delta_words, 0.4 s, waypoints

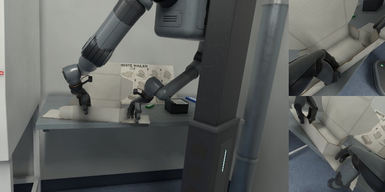R -23 391 1177, -12 99 -9, -44 3 90, 66, tips 17 6 124, 27 87 124, 6 89 125, -16 88 121. L -269 376 1172, 21 94 -26, -8 -25 -97, 0, tips 18 -40 121, 24 -55 123, 6 -55 122, -13 -53 121. Base. Camera 1224, 2 22 97, 100 -8 0

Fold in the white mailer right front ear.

R left 51 up 7 away 28 tipnear 3 cw 3 tipright 1 open 5t500498500i500503500m500500500r500502500 L down 9 near 4 tipnear 1t503476489i499512495m500503499r500502500 B500500500
